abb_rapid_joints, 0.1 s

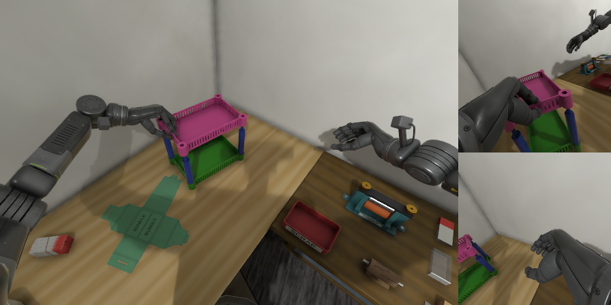R joints 65 65 -81 101 -134 19 -85, 559 -236 248, 28 71 -64, 95 -31 7, 37, tips 15 20 124, 21 72 126, 4 73 125, -13 73 121, -28 75 109. L joints 43 44 -31 64 116 -67 -53, 552 262 216, 1 -58 -82, -64 63 -45, 2, tips 15 -34 124, 21 -52 126, 4 -50 123, -12 -47 122, -28 -49 109. Torso joints 379. Base. Head 8 48. Camera 71 11 694, 66 9 -75, 14 -99 0
T_ROB_R: MoveAbsJ [64.7,65.1,-81.1,101.2,-134.4,19.1,-84.9], vmax, fine, tool0;
T_ROB_R: g_MoveTo 37.2;
T_ROB_R: Set_thumb [15.1,20.5,124.5];
T_ROB_R: Set_index [20.9,72.3,125.7];
T_ROB_R: Set_middle [3.6,73.0,125.0];
T_ROB_R: Set_ring [-12.8,73.3,121.3];
T_ROB_R: Set_little [-28.0,75.2,108.8];
T_ROB_L: MoveAbsJ [43.3,43.6,-31.3,63.8,115.6,-66.6,-52.6], vmax, fine, tool0;
T_ROB_L: g_MoveTo 1.7;
T_ROB_L: Set_thumb [15.2,-34.0,124.4];
T_ROB_L: Set_index [21.3,-51.7,126.0];
T_ROB_L: Set_middle [4.0,-49.7,123.1];
T_ROB_L: Set_ring [-12.5,-46.9,122.0];
T_ROB_L: Set_little [-27.7,-49.1,108.8];
Set_torso [379.1];
Set_base [0.0,0.0,0.0];
Set_head [8.0,48.0];

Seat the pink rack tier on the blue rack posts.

T_ROB_R: g_MoveTo 37.6;
T_ROB_R: Set_thumb [15.5,20.5,124.4];
T_ROB_R: Set_index [21.3,72.8,125.7];
T_ROB_R: Set_middle [3.6,73.2,125.5];
T_ROB_R: Set_little [-27.9,75.2,108.8];
T_ROB_L: MoveAbsJ [42.9,43.3,-31.0,63.4,115.8,-66.6,-53.4], vmax, fine, tool0;
T_ROB_L: g_MoveTo 0.0;
T_ROB_L: Set_thumb [17.7,-54.9,116.5];
T_ROB_L: Set_index [20.5,-42.6,121.8];
T_ROB_L: Set_middle [4.0,-49.9,122.6];
T_ROB_L: Set_ring [-12.5,-46.8,122.0];
T_ROB_L: Set_little [-27.6,-48.9,108.7];
Set_base [-0.1,0.0,0.0];
